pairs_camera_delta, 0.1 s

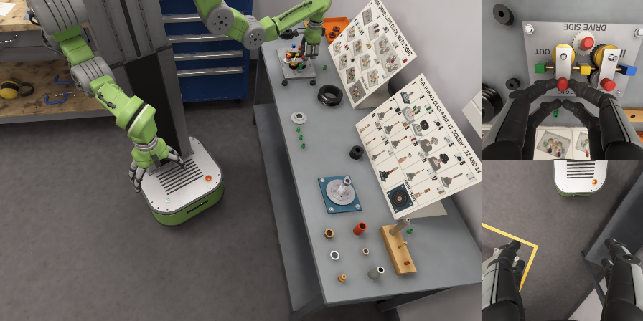R -249 36 912, -2 55 84, 83 -45 32, 126, tips 18 -74 147, 18 74 147, -18 74 147, -18 -74 147. L 305 -480 1393, -2 55 83, -12 -83 55, 13, tips 19 14 147, 18 -15 147, -18 -8 145, -18 7 144. Base. Camera 1761, 2 -55 -83

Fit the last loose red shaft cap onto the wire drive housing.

R: position x=+0 y=+0 z=+0 index index_x=+0 index_y=+0 index_z=+0 middle middle_x=+0 middle_y=+0 middle_z=+0 ring ring_x=+0 ring_y=+0 ring_z=+0 | L: position x=+0 y=+1 z=+1 grip=-13 thumb thumb_x=+0 thumb_y=-1 thumb_z=+0 index index_x=+0 index_y=+0 index_z=+1 ring ring_x=+0 ring_y=+0 ring_z=+0 | base forward=+0 left=+0 turn_left=+0.0
